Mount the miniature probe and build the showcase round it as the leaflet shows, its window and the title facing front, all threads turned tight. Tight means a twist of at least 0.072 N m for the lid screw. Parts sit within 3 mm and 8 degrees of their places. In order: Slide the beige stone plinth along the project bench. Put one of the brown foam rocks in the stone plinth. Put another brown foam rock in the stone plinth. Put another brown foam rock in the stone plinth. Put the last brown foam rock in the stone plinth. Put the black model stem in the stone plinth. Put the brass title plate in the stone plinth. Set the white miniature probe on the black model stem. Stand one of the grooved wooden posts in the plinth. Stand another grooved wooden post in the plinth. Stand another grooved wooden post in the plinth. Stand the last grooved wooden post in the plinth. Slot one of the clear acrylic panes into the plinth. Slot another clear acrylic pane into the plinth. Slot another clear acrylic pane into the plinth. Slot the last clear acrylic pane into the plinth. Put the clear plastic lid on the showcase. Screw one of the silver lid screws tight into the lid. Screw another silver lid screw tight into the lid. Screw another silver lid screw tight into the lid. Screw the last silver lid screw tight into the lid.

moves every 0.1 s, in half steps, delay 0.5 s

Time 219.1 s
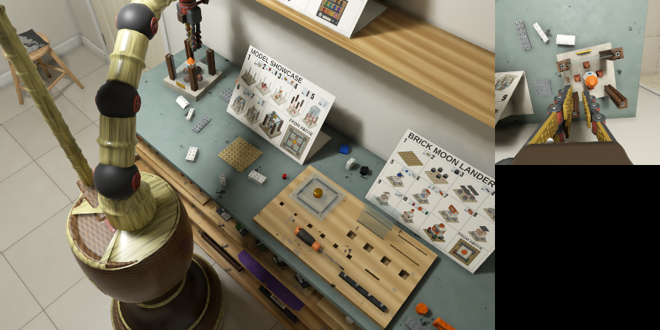C554 R444765594500600502432499573022e419666492

R593494396498526500500
R593496398498524498500
R593496398498524498500
R593496398498526500500
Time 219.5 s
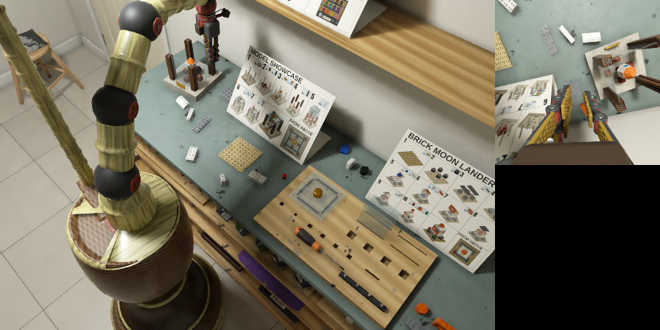C554 R463764573500600502444498583022e426657478

R593496398500528500500
R593496398500528498500
R593498396498528498500
R595498398498526500500
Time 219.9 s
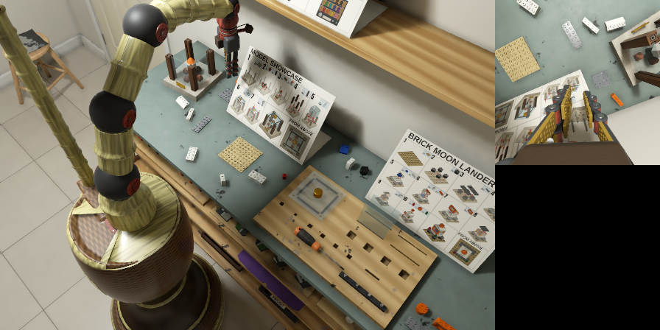C554 R482764552500600502460498592022e432652466

R595500398498526500500
R595500400500528498500
R593500400500528498500
R593502398498528498500
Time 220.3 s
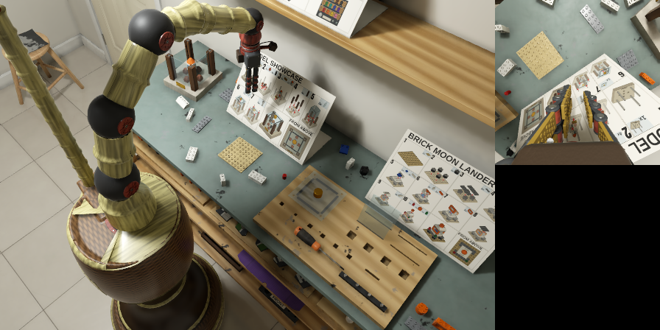C554 R501764531500600502479498598022e438650457

R595502398498528500500
R595502400498526500500
R595504400500526498500
R595504400500526498500
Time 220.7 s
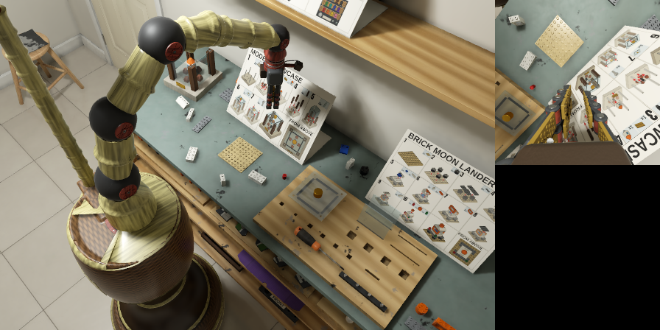C554 R521764510500600503499497600022e445651449

R595502400500526498500
R595504400498526498500
R595506400498526498500
R595506402498524498500
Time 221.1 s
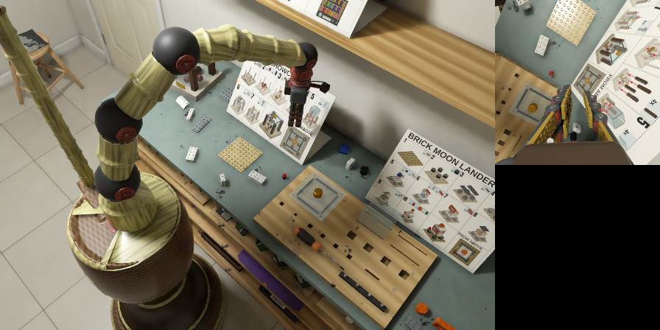C554 R540765489500600502518498598022e456654443

R593506404500524498500
R593510404500524498500
R593510404498524498500
R595514404498522498500
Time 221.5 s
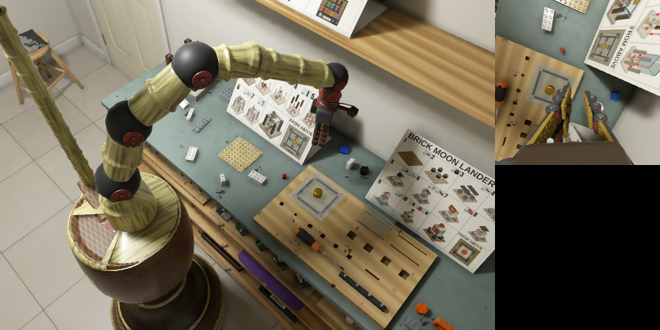C554 R560767468500600503537497593022e468660436

R594516406500520496500
R590522408500518496500
R584528416498518498500
R563538437498516498500
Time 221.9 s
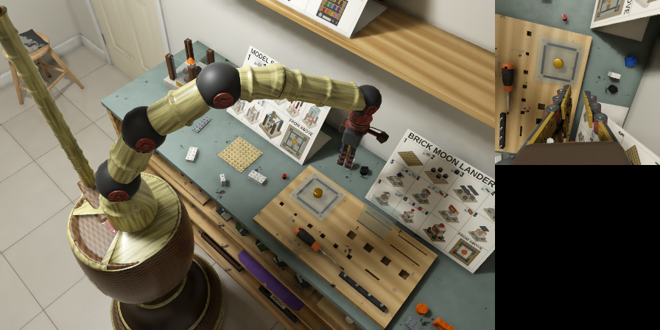C554 R580769448500600503552497585022e482671428

R540544464500510498500
R515532487500504496500
R500516498498502496500
R496502502
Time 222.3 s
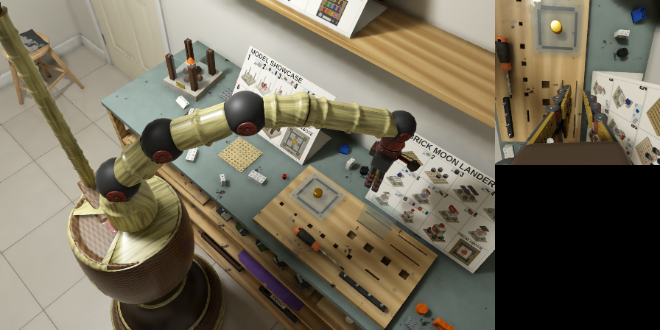C554 R600774428501600503564497577022e497689420

hold
hold
hold
hold
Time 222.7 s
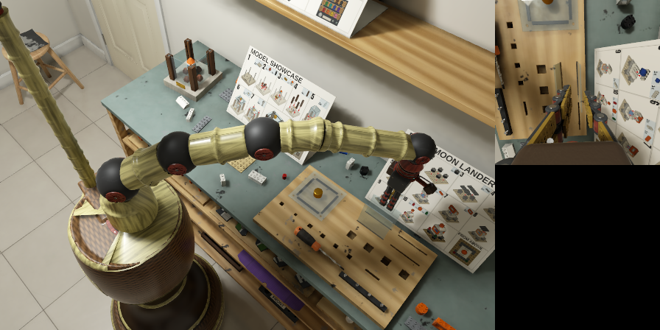C554 R608782420502600503569497573022e501697417

hold
R494496504
R492496506
R490494506
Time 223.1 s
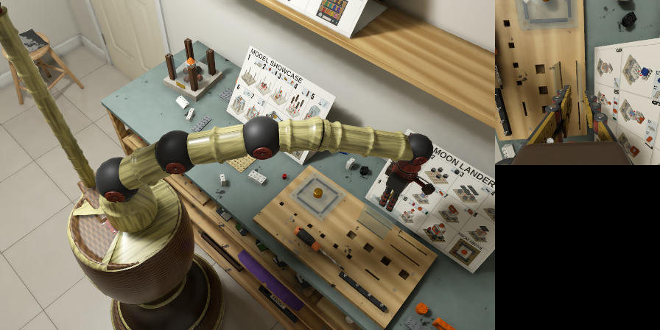C554 R608783420502600502569497572022e501697418

R492494504
hold
hold
R498516500
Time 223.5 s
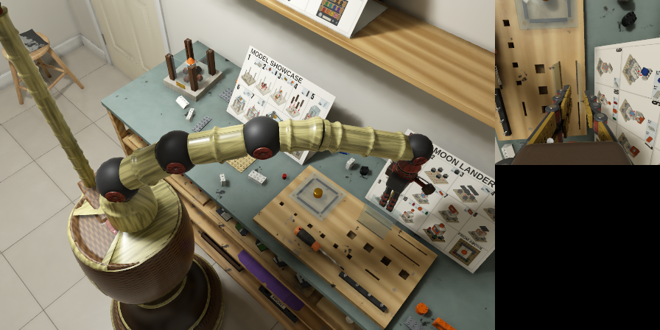C554 R608783421502600502569497572022e501697418

R500538500
R498564502
R500574502
R496580502
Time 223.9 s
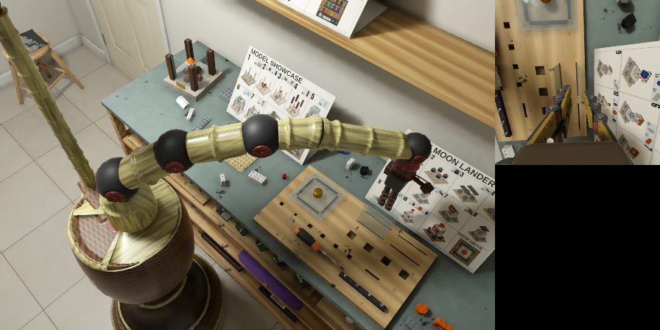C554 R607782421502600502569497572022e501696418

R496574500
R494560500
R496540500500500498478
R498518502
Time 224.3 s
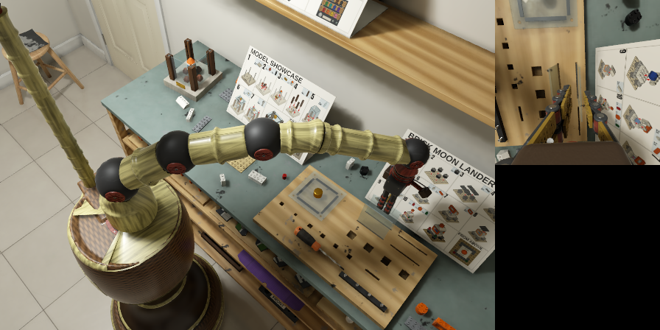C554 R607792422502600502569497572022e503702418

R496506502
hold
R496496500
hold
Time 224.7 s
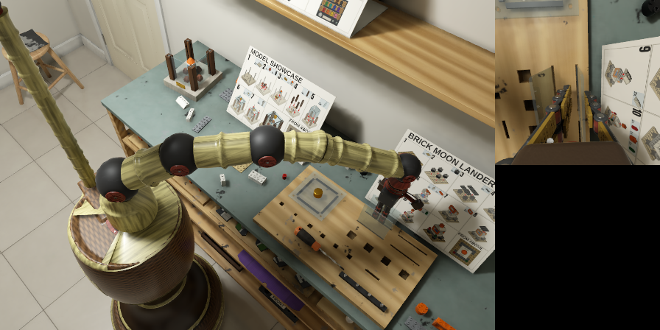C554 R608807422502600502569497572022e504708418

hold
hold
hold
hold
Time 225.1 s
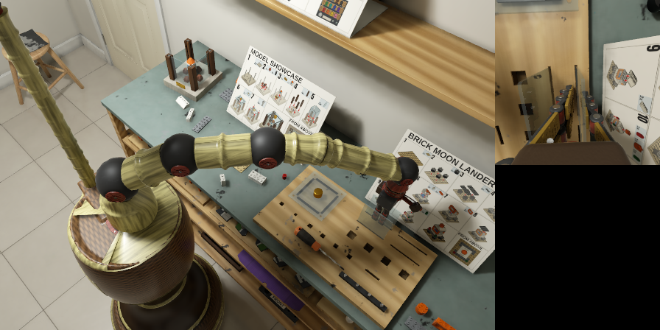C554 R608810422503600502569497572005e505708418

hold
R498498500
hold
hold
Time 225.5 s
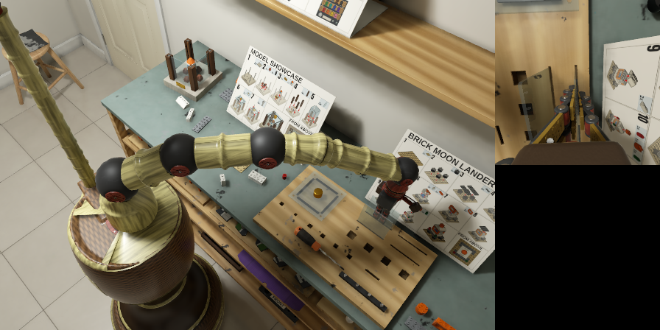C554 R608810422503600502569497572002e505708418

hold
R496476500
R494452502
R479428517500496500500
R460426538500490500500
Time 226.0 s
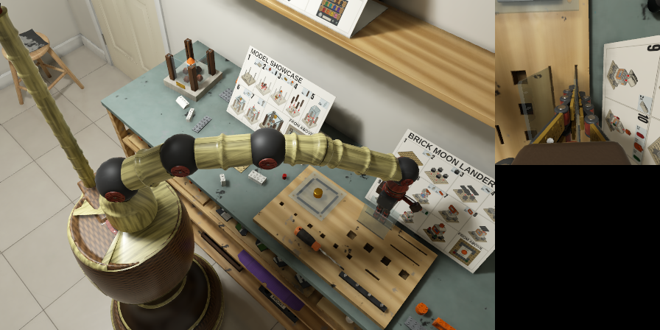C554 R608810422502600502569497572002e505709418

R437432565500484500500
R420444580500482502500
R410456590500480502500
R408464590500480502500
R406470590500480502500
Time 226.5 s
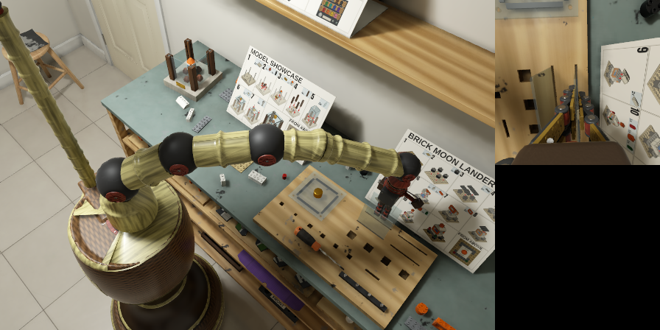C554 R606801424503600502567496574002e500698420

R404472590500478502500
R404474590500476504500
R404474590500476504500
R404476590500476502500
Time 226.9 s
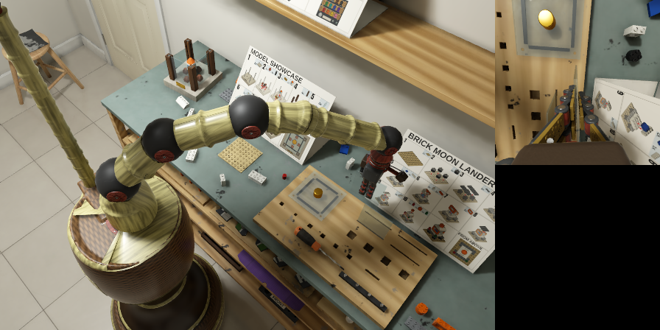C554 R590790441503600502557496582002e488680428

R404478592502476502500
R404478592502476502500
R406480590500474502500
R404480590500474502500
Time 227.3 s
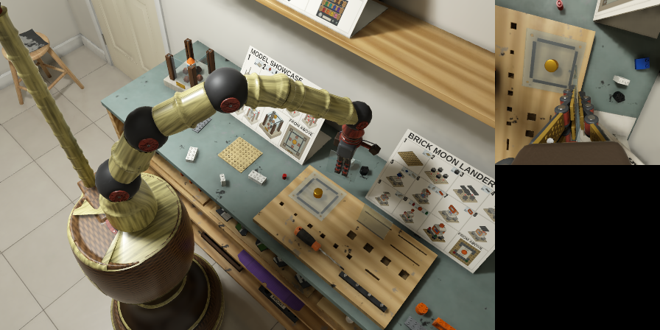C554 R570785460502600502543497590002e475668436

R404482592500474502500
R404480592500474502500
R406480590500474502500
R406482590500472502500
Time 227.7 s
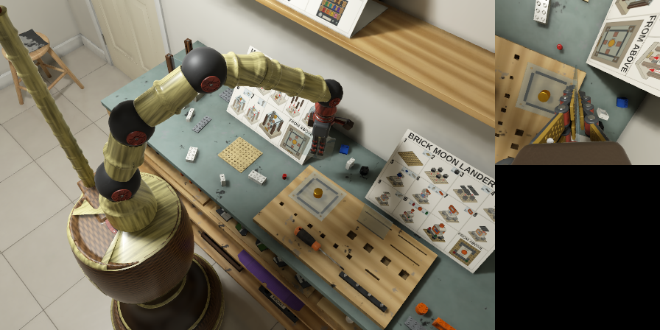C554 R551781479502600502527497596002e462660443

R406482590502472502500
R406484590502474502500
R406484590502474502500
R406484590500472502500
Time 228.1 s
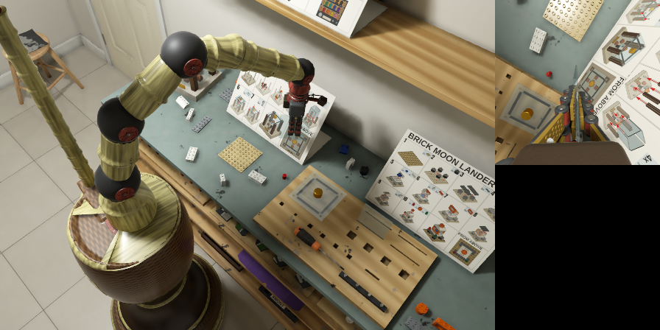C554 R531778498501600501508499600002e451655449

R406484590500472502500
R406484592502474502500
R406484592502474500500
R408484590502474500500
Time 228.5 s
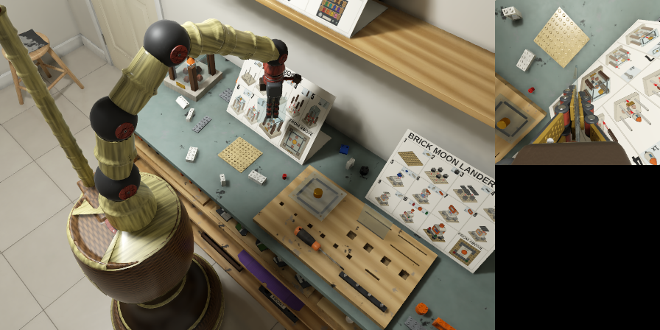C554 R511775517501600501489499599002e442653456

R408484590500474502500
R408484590500474502500
R408484592502474502500
R408484592502476502500
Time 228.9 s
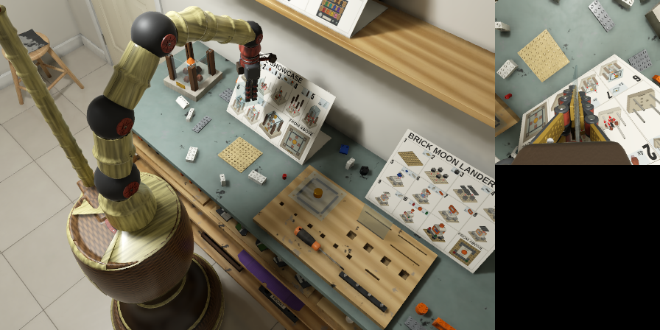C554 R492773536500600501470499595002e434653463

R408484592502476502500
R410486592502476500500
R410486592502476500500
R410486592502478500500
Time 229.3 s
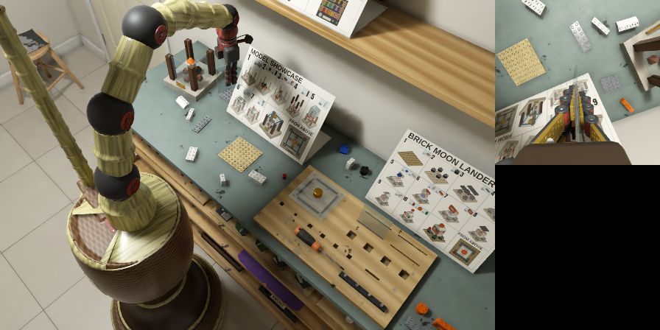C554 R472770555500600500452500588002e427655472

R410484592502478502500
R412486594502480502500
R414486594502480500500
R418488594502482500500
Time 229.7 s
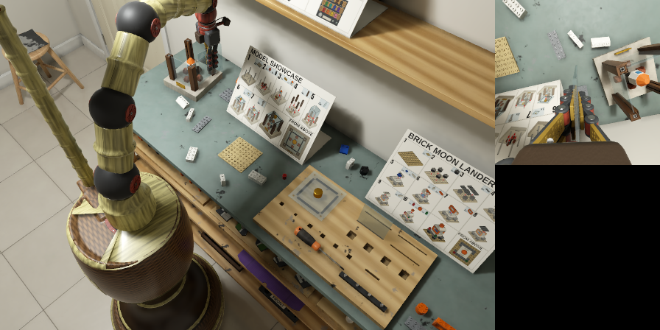C554 R453768575500600500438500578002e421660483

R424492589502484500500
R443500573502486502500
R464506552502490502500
R485508525
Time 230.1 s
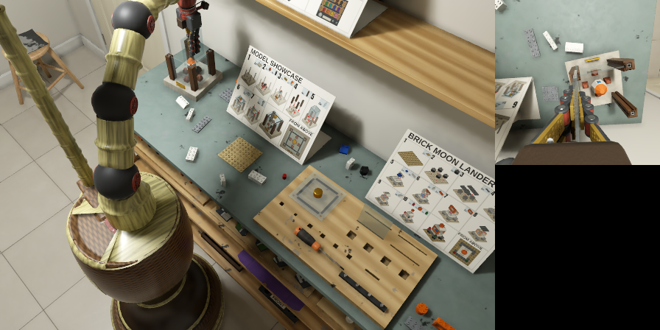C554 R435765596500600500427500568002e414670497

R496508506502498500500
hold
hold
hold
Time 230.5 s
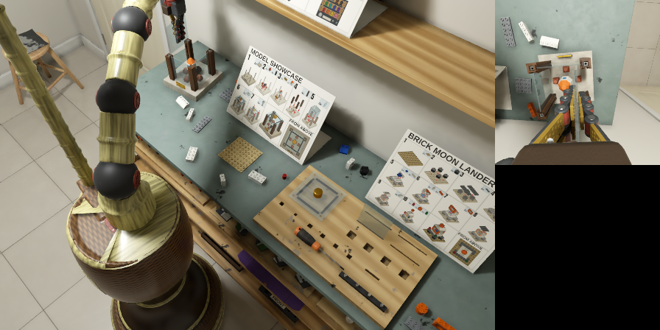C554 R421765614500600500419500559002e409683510

hold
hold
hold
R500496494
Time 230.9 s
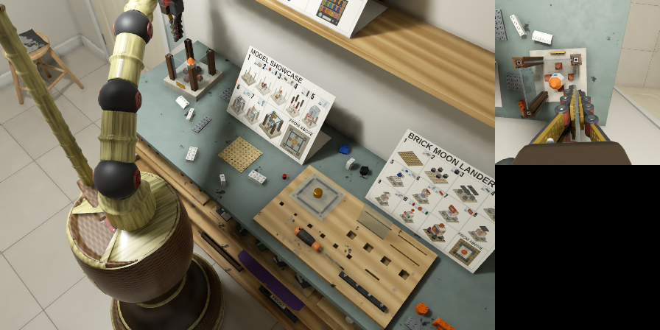C554 R420767616500600500418500558002e409685511

R502496490
hold
hold
hold
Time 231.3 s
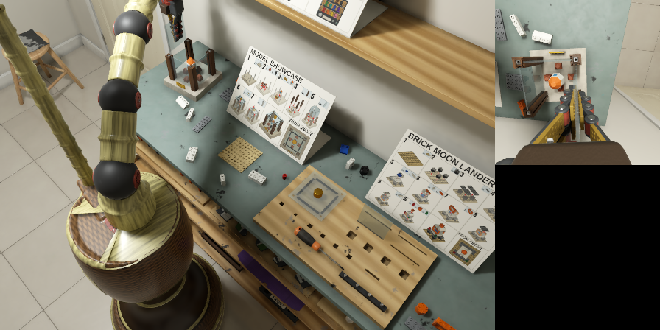C554 R419767616500600500418500558002e409685511

hold
R498502498
R496506498
R496508498
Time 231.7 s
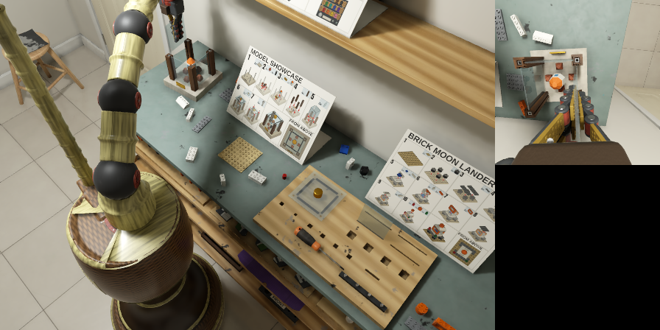C554 R420767615500600500418500558002e409684510

R498506498
R500508496
R500510494
R500506494
